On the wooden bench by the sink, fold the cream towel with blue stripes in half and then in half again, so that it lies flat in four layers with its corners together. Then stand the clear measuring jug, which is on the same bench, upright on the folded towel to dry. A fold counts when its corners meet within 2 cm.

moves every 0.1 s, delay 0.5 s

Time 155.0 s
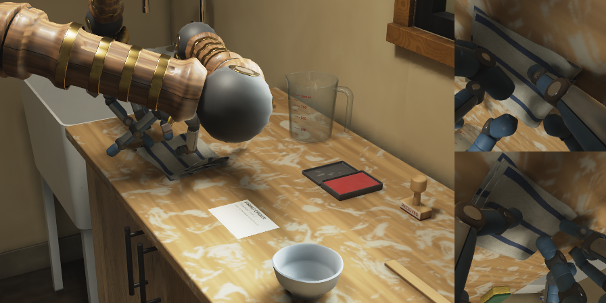C524 R474669635478590537454457577030t500474679i646500658m500524679r354500657e505597507 L461672650536589473407532482021t500507682i534500632m500466632r466500632e445545588

R506509506 L504513504
R501507502 L499509501
R499502500
hold
hold
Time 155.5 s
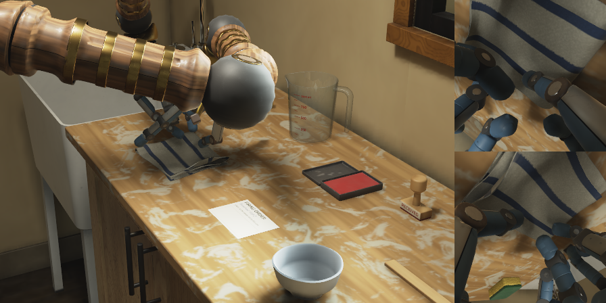C524 R487669646477590537454457577028t500476679i646500658m500524679r354500657e506596516 L475674659535589472407531482014t500500678i534500632m500466632r466500632e448548595

R498503501 L499502500
R498508501 L499505501
R499509500 L499505501
R499507500 L499504500
R499505500 L499503500
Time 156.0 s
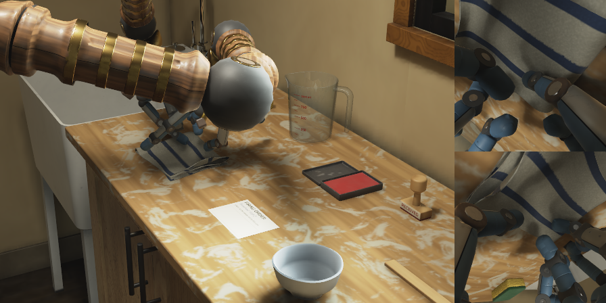C524 R489672647478590537454456577028t500476679i646500658m500524679r354500657e505597517 L477677660536589473407532482014t500500678i534500632m500466632r466500632e449551597

R498504500 L499502500
hold
R499500501 L499501500t500502502
Lt500503502
hold
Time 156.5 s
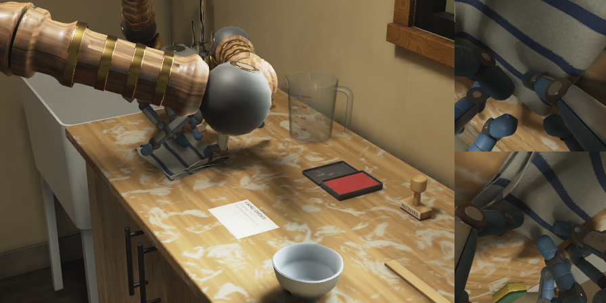C524 R489675647478590537454456577028t500476679i646500658m500524679r354500657e505599517 L477680660536589473407532482014t500500678i534500632m500466632r466500632e449553597

R499499499 Lt500505502
R502499494
R505500489e500499490 Lt500505503
R506500486e500499488 Lt500505503
R506499485e499500487 Lt500506503
